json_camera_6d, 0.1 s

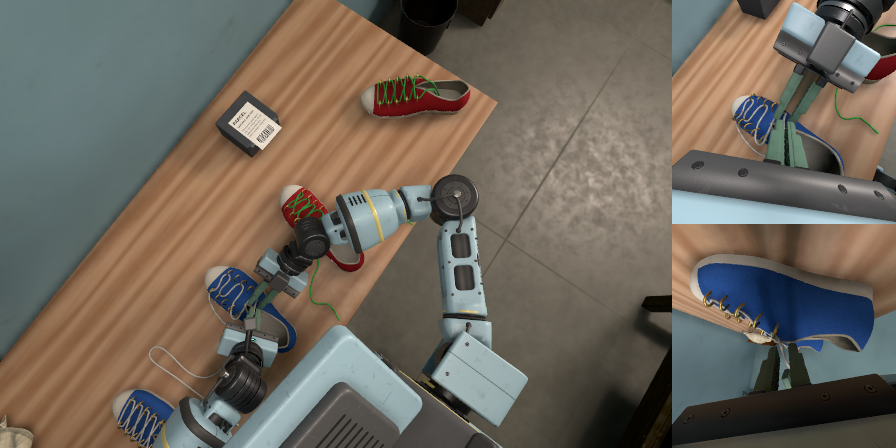R -179 177 1047, -61 71 35, 79 57 22, 14. L -182 201 1010, -5 -45 89, 92 33 22, 3. Base. Camera 1175, 1 -19 -98
{"right": {"position": [-0.179, 0.177, 1.047], "rotation": [0.044, -0.410, 0.911, 0.789, 0.573, 0.221], "gripper": 0.014}, "left": {"position": [-0.182, 0.201, 1.010], "rotation": [0.398, -0.828, -0.395, 0.916, 0.334, 0.223], "gripper": 0.003}, "base": [0.000, 0.000, 0.000]}

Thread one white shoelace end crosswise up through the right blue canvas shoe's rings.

{"right": {"position": [-0.179, 0.177, 1.047], "rotation": [0.042, -0.410, 0.911, 0.790, 0.572, 0.221], "gripper": 0.003}, "left": {"position": [-0.182, 0.201, 1.010], "rotation": [0.398, -0.828, -0.395, 0.916, 0.333, 0.223], "gripper": 0.000}, "base": [0.000, 0.000, 0.000]}
